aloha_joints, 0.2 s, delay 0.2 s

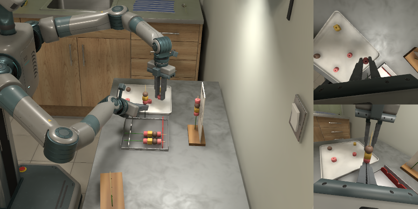R joints 76 47 -92 121 -149 30 50, 638 -28 60, 54 72 -43, 80 -60 0, 2. L joints 101 14 -103 72 103 -84 109, 706 51 77, 0 0 -100, 80 -60 0, 21. Torso joints 577. Base. Camera 695 -1573 1005, 0 86 -51, 100 2 3
[1.764, 0.244, -1.795, 1.256, 1.800, -1.460, 1.905, 0.17, 1.321, 0.814, -1.598, 2.113, -2.593, 0.518, 0.869, 0.01, 0.577, 0.000, 0.000, 0.000]

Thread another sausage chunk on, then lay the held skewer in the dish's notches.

[1.897, 0.199, -1.731, 1.262, 1.901, -1.582, 1.966, 0.15, 1.323, 0.812, -1.602, 2.110, -2.589, 0.519, 0.868, 0.00, 0.577, 0.000, 0.000, 0.000]
